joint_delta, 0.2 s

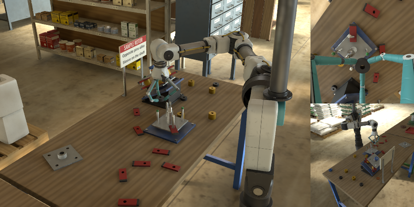R joints 106 73 -103 114 93 -89 40, 509 -416 149, -1 -1 -100, 100 1 -1, 33, tips 0 -22 166, 19 11 167, -21 13 167. Torso joints 336. Base. Camera 44 1062 988, 28 -83 -48, -95 -31 -1

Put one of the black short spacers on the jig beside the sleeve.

R468476493499481537524485t500510495i486493492m515491492 B500500500
